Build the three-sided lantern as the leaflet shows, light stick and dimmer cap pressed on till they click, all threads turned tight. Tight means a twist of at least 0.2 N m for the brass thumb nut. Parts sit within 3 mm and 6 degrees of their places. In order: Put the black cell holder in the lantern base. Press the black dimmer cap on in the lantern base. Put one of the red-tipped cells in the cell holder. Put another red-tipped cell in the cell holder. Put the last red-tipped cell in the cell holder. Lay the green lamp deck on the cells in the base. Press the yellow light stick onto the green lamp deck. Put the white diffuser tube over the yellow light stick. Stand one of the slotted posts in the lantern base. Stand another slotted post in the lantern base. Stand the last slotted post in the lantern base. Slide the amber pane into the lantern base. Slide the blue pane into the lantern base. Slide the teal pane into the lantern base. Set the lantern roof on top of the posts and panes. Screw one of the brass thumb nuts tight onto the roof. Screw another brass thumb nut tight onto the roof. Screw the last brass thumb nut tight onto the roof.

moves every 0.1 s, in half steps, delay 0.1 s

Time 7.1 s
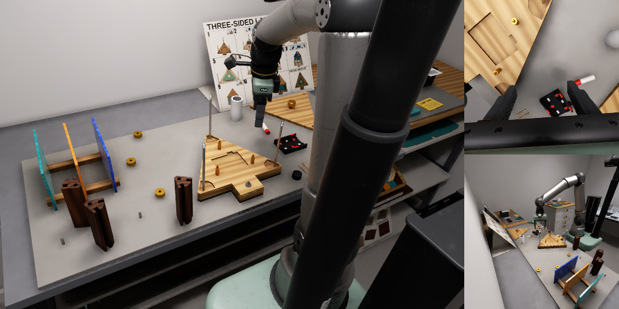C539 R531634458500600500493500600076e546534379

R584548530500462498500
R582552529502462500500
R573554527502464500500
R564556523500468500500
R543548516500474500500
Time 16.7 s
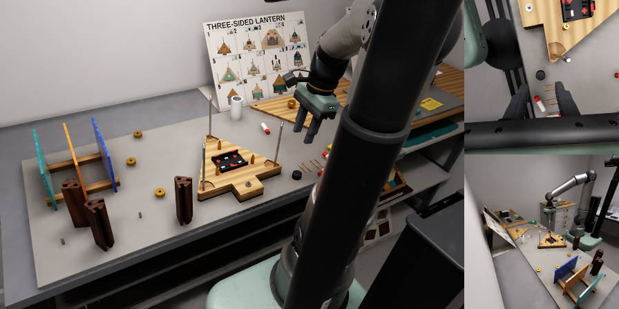C539 R554631429487599494461500592040e552530354

R508592500499502504500
R504578499499502504500
R502556500
R500532498500502500500
hold
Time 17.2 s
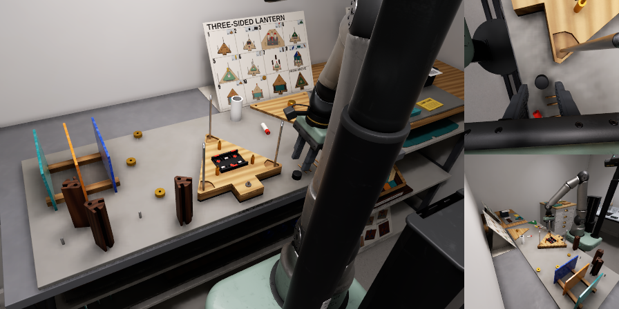C539 R555650429484598493463500593040e553531367

hold
hold
R500500502
R500510502
R500528500
R500538500
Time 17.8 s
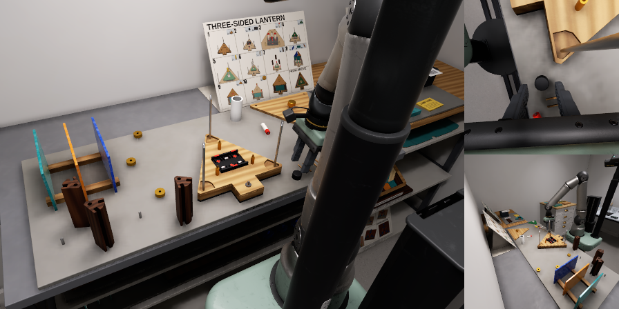C539 R555653429484598494463500593040e553532369

R500538500
R500528500
R500516500
hold
hold
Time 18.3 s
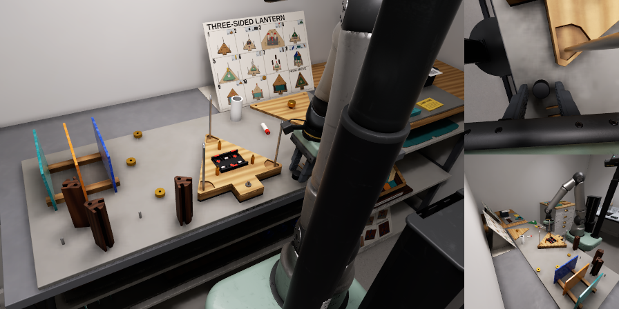C539 R555659429484598493463500593040e553533375

R500500500500500500476
hold
hold
hold
hold
hold
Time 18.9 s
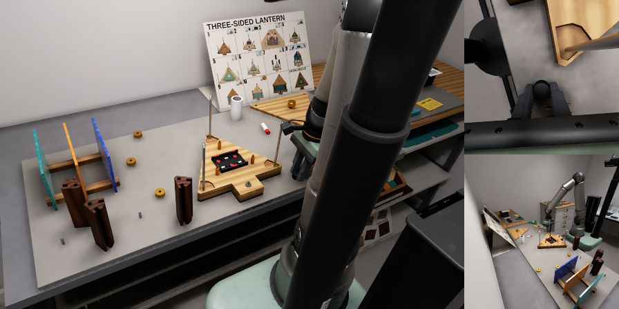C539 R555659429484598493463500593025e553533375

R500480498500496500500
R500460492500492500500
R498448468500478500500
R492444442500460500500
R476448428500452500500
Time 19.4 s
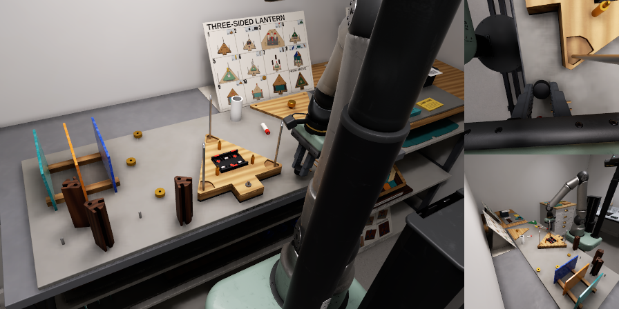C539 R553647420486599491444499583025e552530361

R457454426498450500500
R434462451498448500500
R414470478500448500500
R401480498498448500500
R401490507498448500500
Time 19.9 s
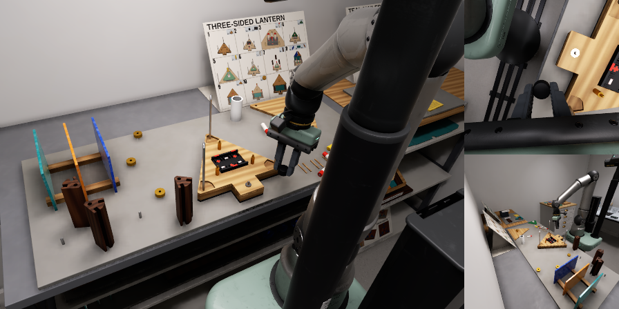C539 R535639412492599486413500550025e552530346

R414514503499450502500
R433536496500458502500
R462542495500472502500
R485538498500488502500
R498522499
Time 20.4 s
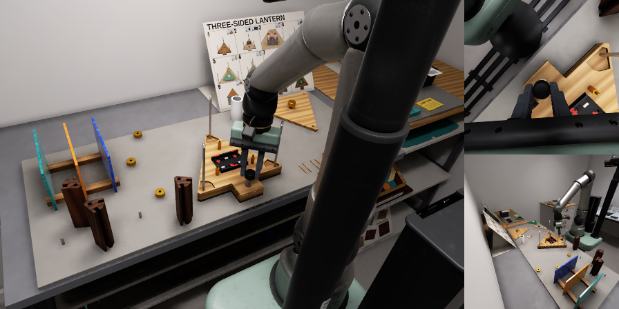C539 R520647411497598483402500520025e548530357

R500506500500500500500
hold
hold
hold
R500502502
R500506502
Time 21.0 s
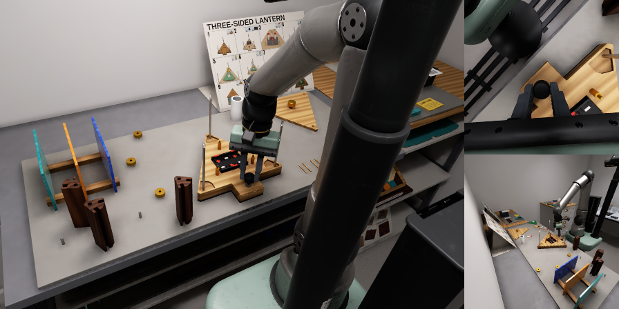C539 R520648411497598483402500520025e548530358

R500508502
R500510500
R500510500
R500510500
R500510500
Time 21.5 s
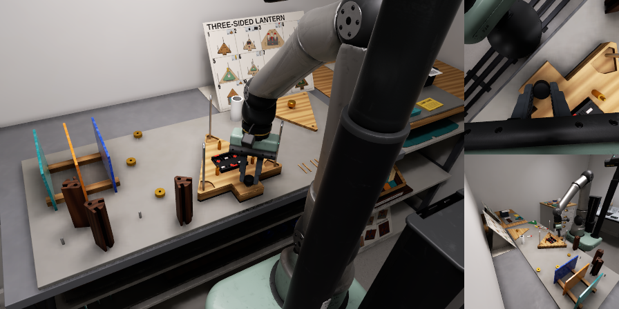C539 R520650412496598483402500520025e547531360

R500512500
R500512500
R500512502
hold
hold
R500510502
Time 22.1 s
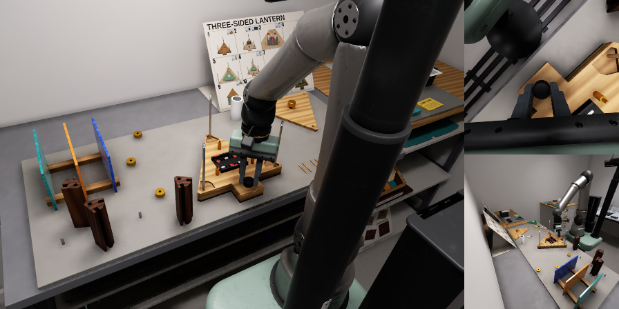C539 R520651411496598483402500520025e547531362

R500504502
R500502502
R500498502
hold
hold
R500500500
hold
hold
hold
R500500500500500500511
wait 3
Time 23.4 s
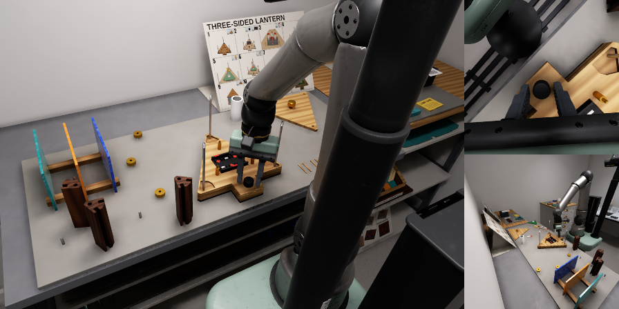C539 R520651411497598483402500520036e547531361

R500492500
R502474501
R512456499500504500500
R537446493504512499500
R565452488506518499500
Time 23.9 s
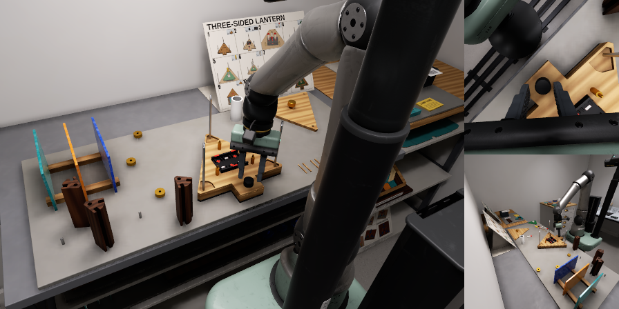C539 R524643411496599484403500524036e550530352

R588470488506522499500
R600486497505524497500
R605498509505524497500
R602506522507522496493
R599510539507522494500
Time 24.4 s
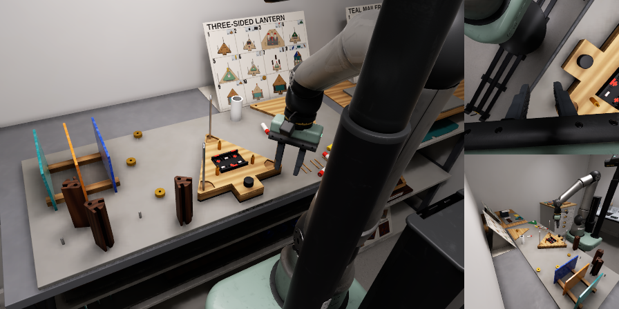C539 R548638411495599491410499543036e554531341

R592514553505524495500
R583522568505524495500
R572528573507522494500
R560536576507522494500
R545542565505520495500
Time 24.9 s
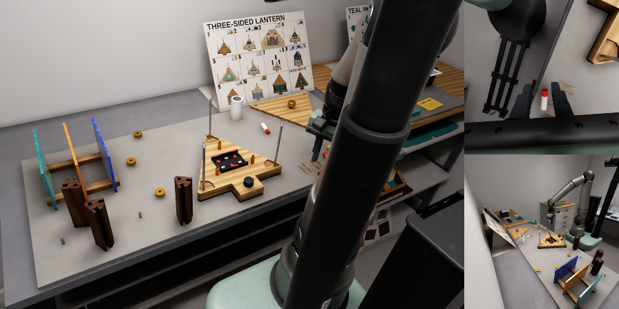C539 R570644427497600497421500561029e554531362

R527542543505514495500
R512534522503510497500
R504518509
R501506504
hold
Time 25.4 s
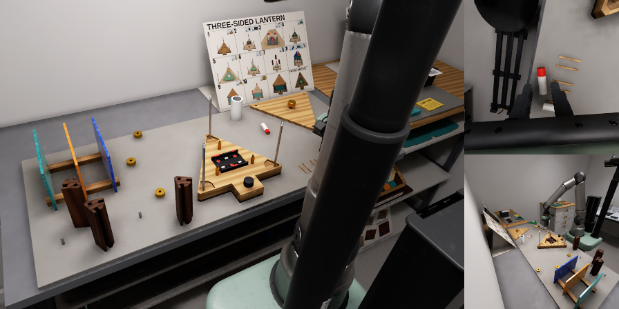C539 R576652435499600499428500569029e554532372

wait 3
R498500500
hold
hold
R498516500
R498530499502500500500
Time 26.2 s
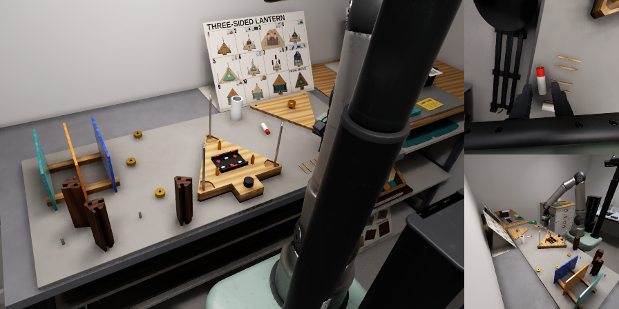C539 R575653435500600500428500569029e554533373

R500532498
R500526498
R500518502
R500510500
R500504500
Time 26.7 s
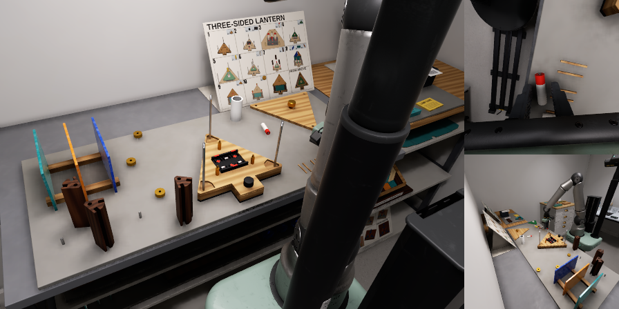C539 R575659435500600500428500569029e554534378

hold
hold
R500500500500500500481
hold
hold
hold
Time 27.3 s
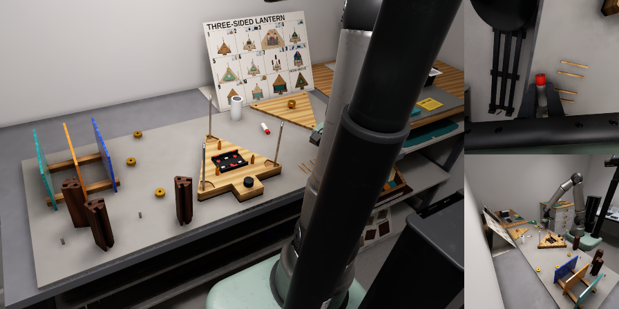C539 R575659435500600500428500569013e554534378

hold
R500500500500500500496
R500500500500500500504
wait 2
R500478498500510500500
R497454497500520500500
R487432489500536500500
R473418482498550500500
R455420470498556500500
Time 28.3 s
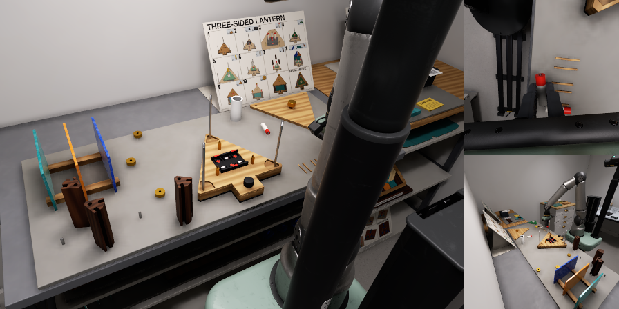C539 R572645433500600501448499586013e553531364

R437432462500558500500
R421450458500558500500
R411466458498560500500
R403482467498560500500
R399492474499558502500
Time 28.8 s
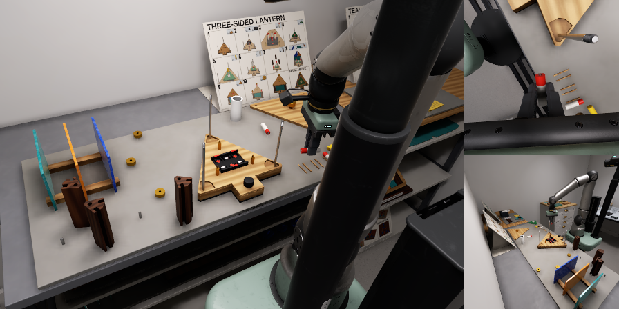C539 R550633423501600501502499600013e554530343

R395502485499558502500
R394506496499560502500
R395510508500560502500
R397516518500558502500
R398522528499560502500
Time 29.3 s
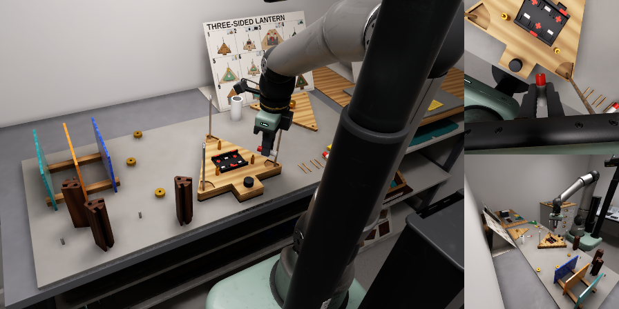C539 R525634422501600501551499586013e550530350

R404528535499560502500
R418540535500556502500
R436550531500548502500
R464550519500530502500
R487542507500514500500
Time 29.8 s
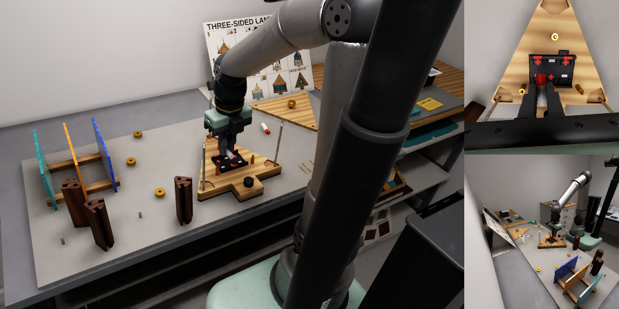C539 R503644430500600500586500551013e542532370

R500524502
hold
R500500500
hold
hold
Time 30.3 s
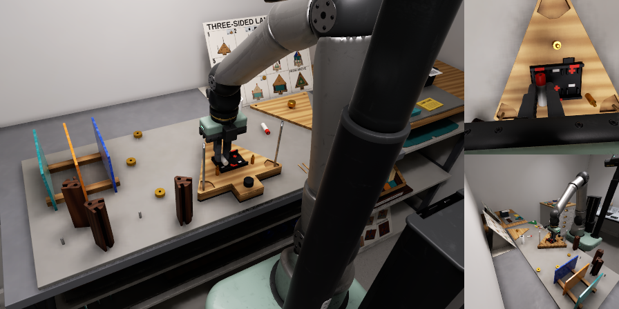C539 R502648430500600500588500548013e542533372

R500504500
R500508500
R500510498
R500510498
R500510500
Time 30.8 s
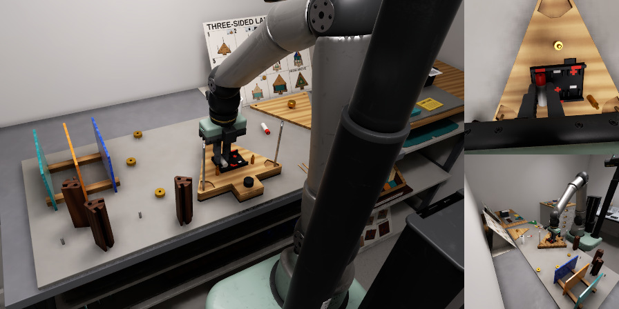C539 R502650430500600500588500548013e541533373

R500510502
R500510500
R500510500
R500508500
hold
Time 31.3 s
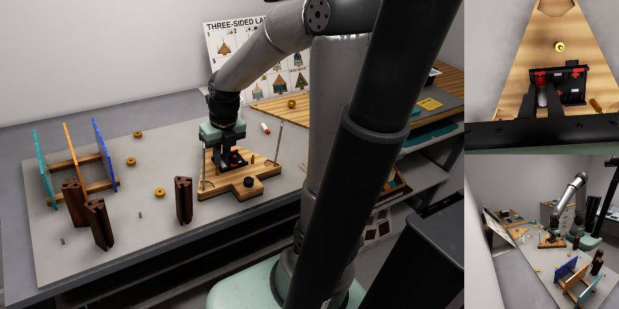C539 R502653430500600500588500548013e540534375

hold
R500502500500500500510
R500502500500500500504
hold
hold
R500488500
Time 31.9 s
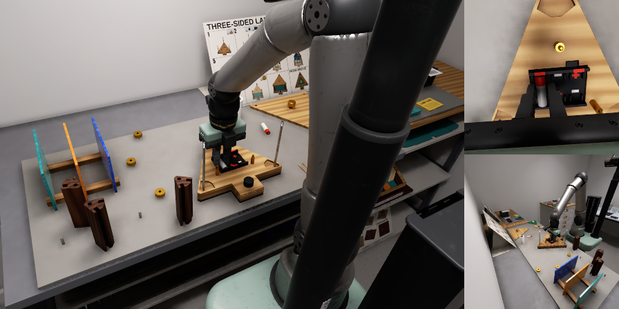C539 R502653430500600500588500548017e540534375

R500470500
R509456512500502500500
R523450535500504500500
R540456560500506500500
R550472576500508500500
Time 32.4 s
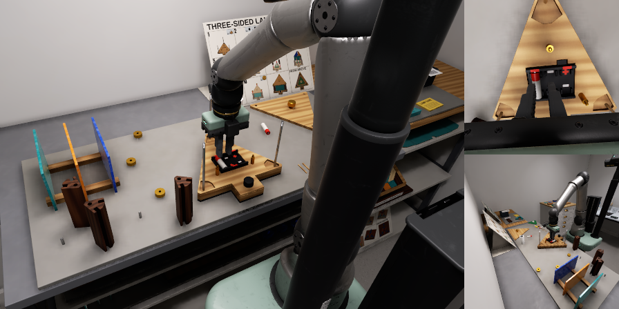C539 R507642438500600500589500546017e543533372

R554488583500508500500
R557496587502508500500
R557502587502508500511e512518557
R555506585500508500500
R557510587500508500500
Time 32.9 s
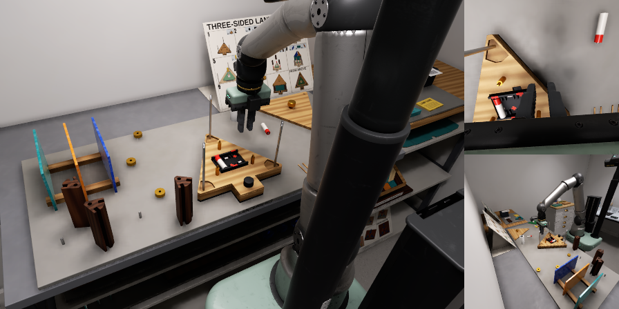C539 R521641459500600500592500539028e545537386

R555516585502508500500
R554524581502508500500
R547534573502508500500
R536540555502506500500
R520538530502504500500
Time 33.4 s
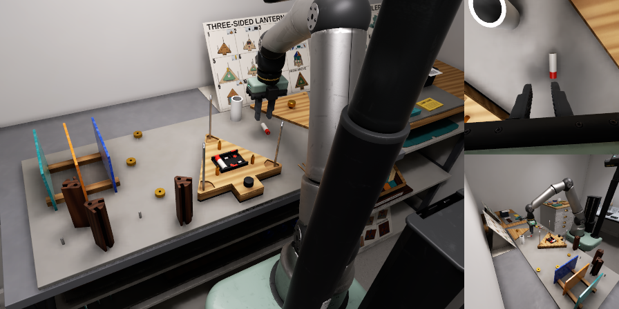C539 R535647481500600500595500532028e548546403

R509528512
hold
R500502500
hold
hold
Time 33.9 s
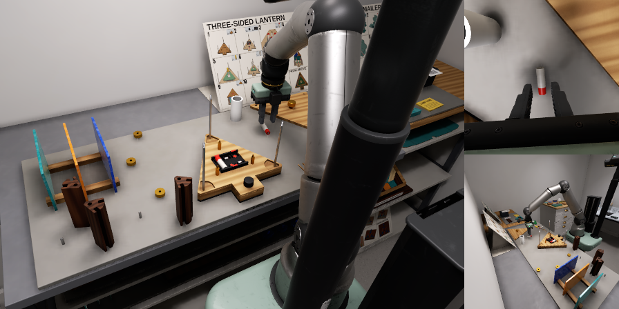C539 R537652483500600501595499531028e548547406

R500516500
R500530500
R498534500
R500528500
R500518500
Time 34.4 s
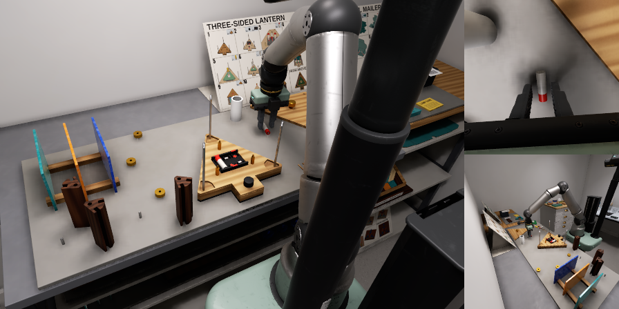C539 R537659483500600501595499531028e548549409

R500510500
hold
hold
R500498500498500500482
R500500500
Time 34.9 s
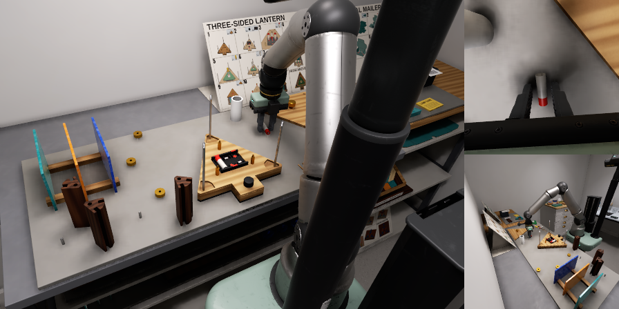C539 R537660483500600500595500531016e548550409

hold
R500500500500500500496
hold
R500500500502500500496
R500500500502500500504
hold
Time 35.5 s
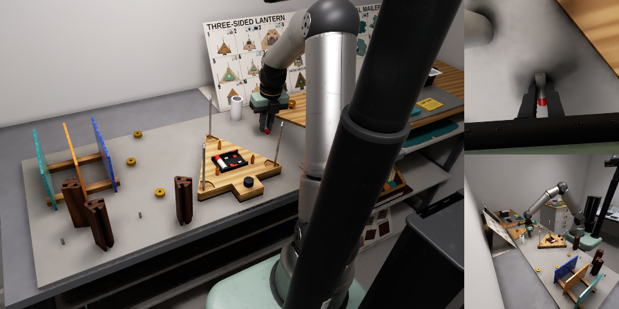C539 R537660483500600501595499531013e548550409

hold
R499480496
R495460489498498500500
R482448469498496500500
R469446450500494500500
R460450432500492500500
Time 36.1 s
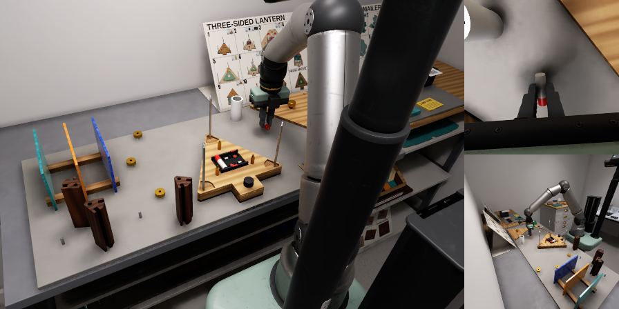C539 R533650477500600501594500534013e547544400

R456460422500492500500
R453470419498492500500
R452474417498492500500
R452478417498492500500
R450480416498492500500
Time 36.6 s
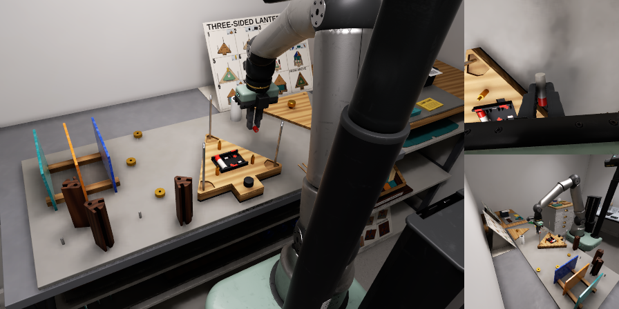C539 R520641455500600501591500541013e545535381

R452488415498492500500
R452500417500492500500
R460520430500492500500
R468538448498492500500
R482542471
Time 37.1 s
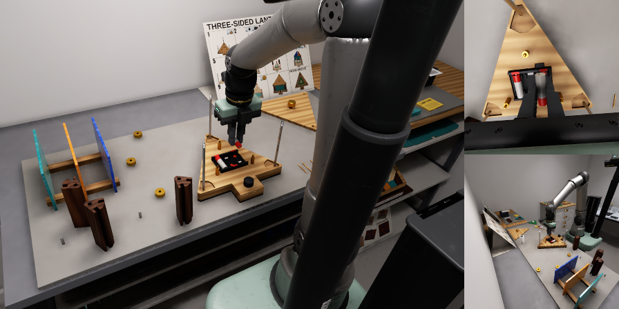C539 R509643436500600501588500547013e544532370

R494534491
R500520500500500500500
hold
hold
hold
